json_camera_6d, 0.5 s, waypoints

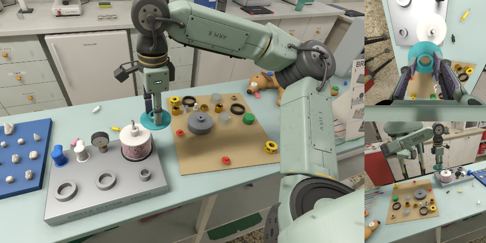R -72 -25 538, -5 72 69, -33 -66 67, 36. Base. Camera 558, 5 -72 -69
{"arm": {"position": [-0.072, -0.025, 0.538], "rotation": [-0.944, 0.187, -0.271, -0.325, -0.664, 0.673], "gripper": 0.036}, "base": [0.000, 0.000, 0.000]}

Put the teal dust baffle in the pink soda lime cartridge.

{"arm": {"position": [-0.133, -0.025, 0.532], "rotation": [-0.944, 0.190, -0.269, -0.326, -0.665, 0.672], "gripper": 0.034}, "base": [-0.001, 0.000, 0.000]}
